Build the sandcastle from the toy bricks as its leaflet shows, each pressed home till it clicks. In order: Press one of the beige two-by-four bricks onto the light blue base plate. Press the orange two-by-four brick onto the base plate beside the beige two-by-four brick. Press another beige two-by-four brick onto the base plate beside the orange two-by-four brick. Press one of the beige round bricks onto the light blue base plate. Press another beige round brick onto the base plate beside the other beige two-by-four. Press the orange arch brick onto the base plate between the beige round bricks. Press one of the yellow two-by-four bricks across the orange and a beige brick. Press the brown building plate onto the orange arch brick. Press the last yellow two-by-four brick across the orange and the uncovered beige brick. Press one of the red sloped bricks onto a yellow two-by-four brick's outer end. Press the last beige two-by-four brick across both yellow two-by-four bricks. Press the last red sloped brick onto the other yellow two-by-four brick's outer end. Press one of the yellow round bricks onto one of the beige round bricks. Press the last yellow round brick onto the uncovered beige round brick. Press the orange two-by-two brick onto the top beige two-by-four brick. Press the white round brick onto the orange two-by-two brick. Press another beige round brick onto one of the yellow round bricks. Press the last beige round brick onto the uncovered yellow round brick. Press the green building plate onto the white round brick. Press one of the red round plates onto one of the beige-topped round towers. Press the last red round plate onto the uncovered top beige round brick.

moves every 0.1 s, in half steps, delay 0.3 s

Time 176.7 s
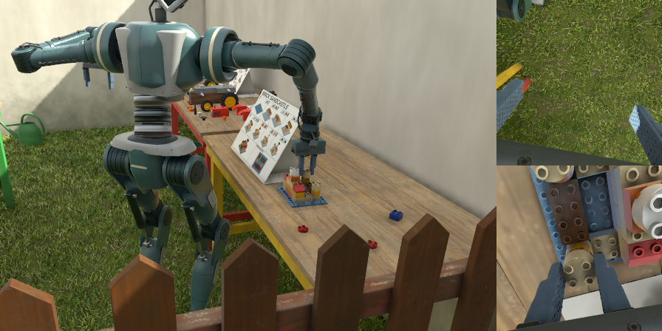C522 R559651600500600499403500474030e537542552 L345598704500600500407500536110e302561645

R498520500
R498520500
R498518498
R498508498
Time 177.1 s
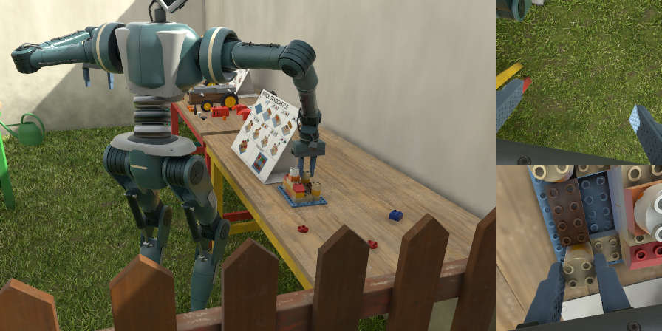C522 R559652600500600499403500474030e538543552 L345598704500600500407500536110e302561645

R500500498
R500498498
hold
hold
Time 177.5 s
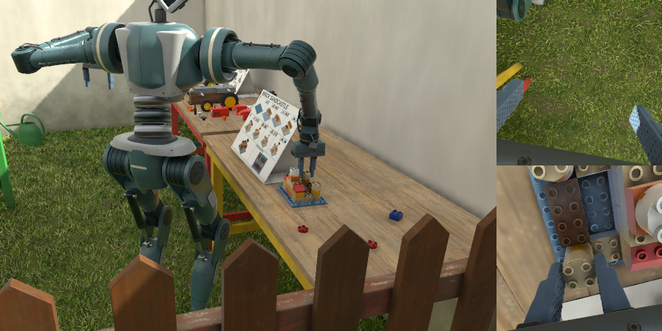C522 R559653600500600499403500474030e538543553 L345598704500600500407500536110e302561645

hold
R500498500500500500513
hold
hold
hold
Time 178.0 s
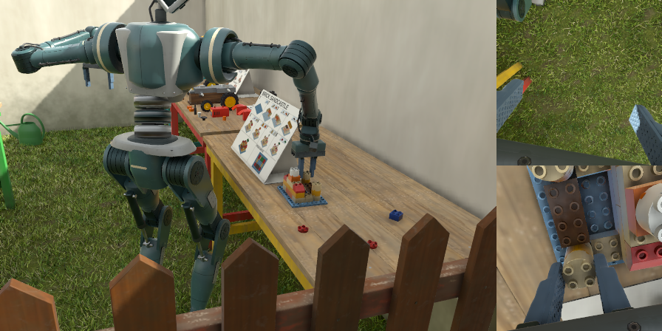C522 R559653600500600499403500474030e538543553 L345597704500600500407500536110e302561645

R500488500
R500462500
R514450501500494500513
R536454506500486500500
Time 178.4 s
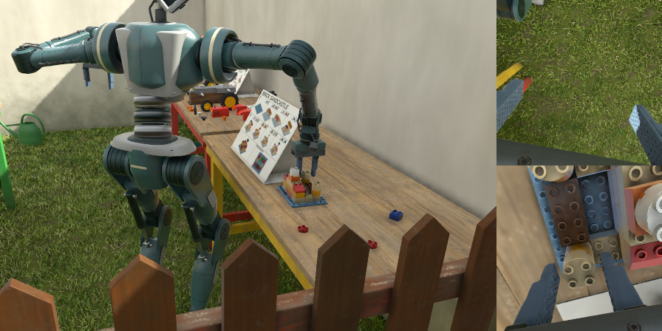C522 R559652600500600500403500474043e538543552 L345597704500600500407500536110e302561645

R565472510500476500500
R591492512500466498500e528518524
R601508521500458498500e544526539
R598516532500454500500e553528552
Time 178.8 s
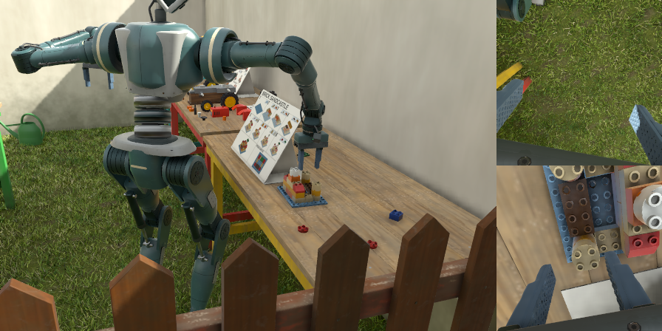C522 R562644600500600500405500470056e535540550 L345598704500600500407500536110e302561645

R579520553500450500500e554530558
R551522576500448498500
R522520590500446498500
R502518596500444498500
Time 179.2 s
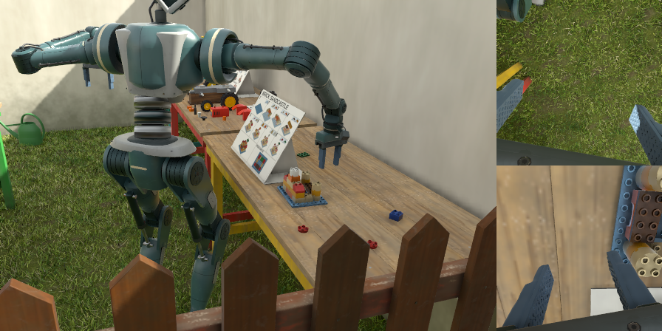C522 R579643603500600500415500448056e543544558 L345598704500600500407500536110e302561645

R488514597500442498500
R478512597502442498500
R472510594502444500500
R468510592500444500500
